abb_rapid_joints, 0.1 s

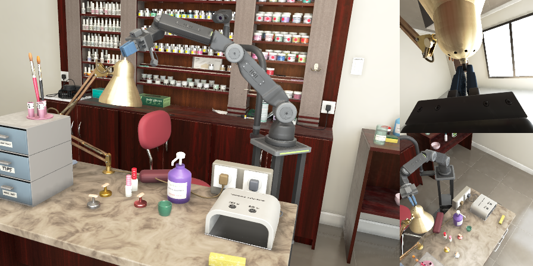R joints 27 41 35 51 64 -55, 618 -212 502, 82 36 -44, -38 92 3, 6. Camera 954 1119 572, -43 -86 -27, -90 44 6
MoveAbsJ [27.5,40.8,35.1,50.9,64.0,-54.9], vmax, fine, tool0;
g_MoveTo 6.4;

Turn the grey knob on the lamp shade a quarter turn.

MoveAbsJ [25.2,35.3,44.6,45.6,53.7,-48.4], vmax, fine, tool0;
g_MoveTo 4.0;
